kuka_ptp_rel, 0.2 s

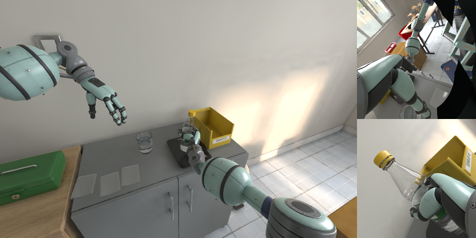R joints 64 -13 -92 42 -45 -33 -151, 706 255 128, 41 91 -2, 91 -41 -1, 25, tips 15 30 123, 21 84 126, 5 56 124, -12 69 121. L joints 114 77 -98 86 130 -94 -69, 451 433 291, -2 0 -100, -8 100 1, 96, tips 15 12 123, 23 -103 125, 6 -106 125, -10 -40 66. Torso joints 379. Camera 133 35 548, 80 33 -50, 38 -92 -1

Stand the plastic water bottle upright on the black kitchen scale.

R: PTP_REL {A1 -0.52, A2 -1.41, A3 -0.30, A4 -3.81, A5 -3.05, A6 0.88, A7 3.59}
R: GRIP(9.4)
L: PTP_REL {A1 -0.06, A2 0.11, A3 -0.01, A4 0.15, A5 -0.08, A6 0.21, A7 0.12}
L: GRIP(95.4)
